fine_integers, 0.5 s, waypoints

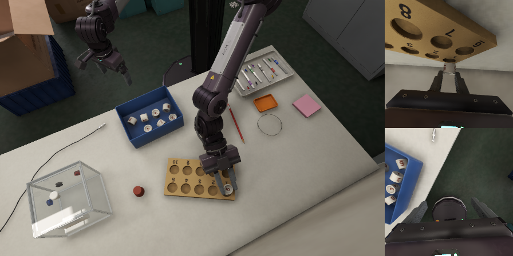R 551 -38 95, 0 0 -100, 0 -100 0, 110. L 712 507 61, 53 62 -57, -76 65 0, 29. Camera 863 489 745, -36 -23 -90, -49 87 -3
55098,-3798,9485,31397,11,-35,11000,71174,50654,6074,-9349,20185,4864,2885

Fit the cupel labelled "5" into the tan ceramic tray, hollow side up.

55111,-3764,9443,31396,5,-8,11000,71065,50842,6074,-9368,20186,4859,2014
